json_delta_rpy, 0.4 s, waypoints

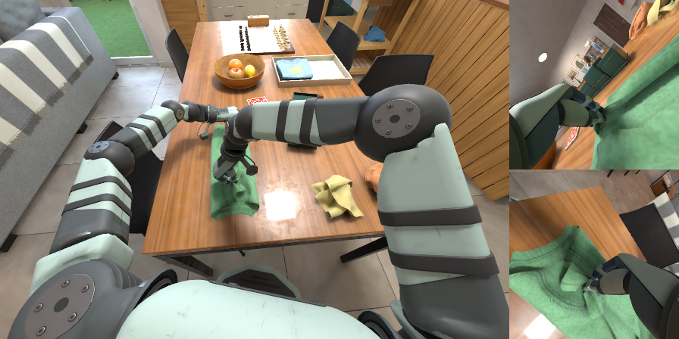R 404 133 780, 9 -29 -95, -32 90 -31, 0, tips 13 34 106, 18 45 106, 3 43 106, -10 38 103. L 658 160 776, 25 -46 -85, -35 78 -53, 0, tips 13 -33 106, 18 -45 106, 4 -44 107, -10 -39 103. Base. Head 10 55. Camera 125 15 1271, 56 10 -82, 17 -98 0

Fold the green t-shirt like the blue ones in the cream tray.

{"right": {"position": {"x": 4.1, "y": -11.5, "z": -4.0}, "rotation": {"roll": 0.0, "pitch": 0.0, "yaw": 0.1}, "thumb": {"thumb_x": 5.6, "thumb_y": 41.2, "thumb_z": -24.5}, "index": {"index_x": -3.2, "index_y": -25.5, "index_z": -13.4}, "middle": {"middle_x": 1.0, "middle_y": -12.2, "middle_z": -7.5}, "ring": {"ring_x": 0.0, "ring_y": -0.1, "ring_z": 0.0}}, "left": {"position": {"x": 1.4, "y": -7.9, "z": -2.0}, "thumb": {"thumb_x": 5.5, "thumb_y": -39.9, "thumb_z": -24.8}, "index": {"index_x": -2.9, "index_y": 24.6, "index_z": -13.2}, "middle": {"middle_x": -0.1, "middle_y": 14.7, "middle_z": -8.4}, "ring": {"ring_x": 0.1, "ring_y": 0.3, "ring_z": -0.1}}, "base": {"forward": 0.0, "left": -0.1, "turn_left": 0.0}, "head": {"pan": -0.7, "tilt": 0.0}}
